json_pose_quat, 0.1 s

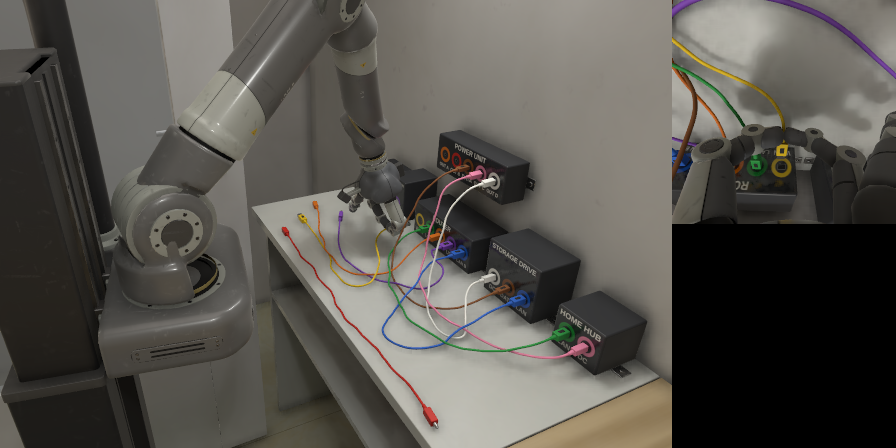R 528 350 41, 26 5 -96, -19 98 0, 0, tips 0 -12 158, 30 126 156, 0 9 161, -30 126 156. Camera 123 -699 648, 22 85 -47, 97 -25 0
{"arm": {"position": [0.528, 0.350, 0.041], "rotation": [0.133, -0.094, 0.987, 0.012], "gripper": 0.000, "thumb": [0.000, -0.012, 0.158], "index": [0.030, 0.126, 0.156], "middle": [0.000, 0.009, 0.161], "ring": [-0.030, 0.126, 0.156]}}

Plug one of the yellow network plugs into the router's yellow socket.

{"arm": {"position": [0.541, 0.353, 0.041], "rotation": [0.129, -0.106, 0.986, 0.026], "thumb": [0.000, -0.009, 0.156], "middle": [0.000, 0.003, 0.157], "ring": [-0.030, 0.126, 0.155]}}
